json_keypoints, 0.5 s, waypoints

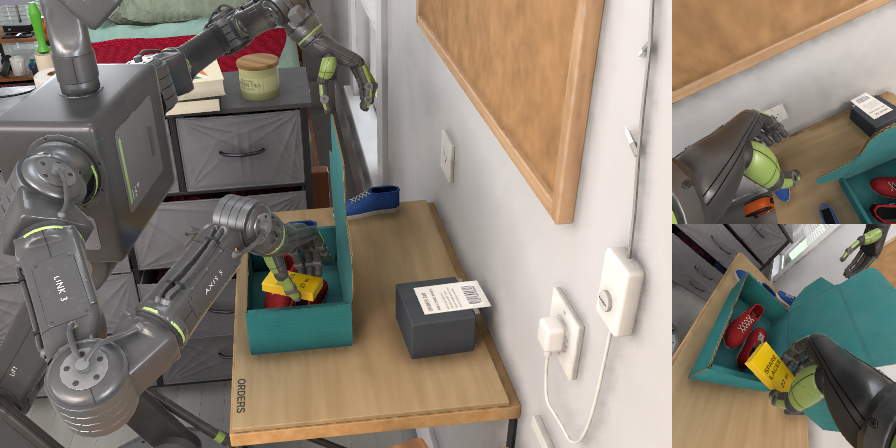R 373 -101 151, 27 6 -96, 11 99 9, 40, tips 15 18 124, 21 74 125, 4 72 126, -12 67 122, -28 90 109. L 417 262 312, 6 -30 -95, -98 -21 0, 54, tips 15 -12 125, 21 -82 126, 4 -81 125, -12 -82 121, -27 -84 109. Base. Camera 574 -1063 836, -12 85 -51, 99 12 -4
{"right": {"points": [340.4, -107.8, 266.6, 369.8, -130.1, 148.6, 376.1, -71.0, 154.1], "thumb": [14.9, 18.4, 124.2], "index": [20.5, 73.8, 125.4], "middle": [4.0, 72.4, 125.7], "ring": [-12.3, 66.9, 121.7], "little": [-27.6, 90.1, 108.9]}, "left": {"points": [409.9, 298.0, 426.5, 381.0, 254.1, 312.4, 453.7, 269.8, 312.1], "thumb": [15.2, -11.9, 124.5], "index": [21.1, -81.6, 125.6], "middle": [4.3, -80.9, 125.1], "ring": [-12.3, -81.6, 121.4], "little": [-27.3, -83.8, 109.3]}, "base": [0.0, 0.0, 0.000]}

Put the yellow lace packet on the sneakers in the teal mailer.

{"right": {"points": [319.4, 19.6, 247.8, 349.4, 1.6, 130.8, 352.3, 46.9, 133.4], "thumb": [16.2, 33.3, 121.3], "index": [21.0, 65.6, 124.4], "middle": [4.2, 67.1, 124.3], "ring": [-12.3, 67.6, 121.7], "little": [-27.4, 90.3, 109.0]}, "left": {"points": [409.6, 299.0, 426.4, 380.5, 255.0, 312.4, 453.7, 270.8, 312.1], "thumb": [15.3, -11.6, 124.5], "ring": [-12.3, -81.8, 121.4], "little": [-27.4, -84.0, 109.3]}, "base": [-0.1, -0.1, 0.000]}
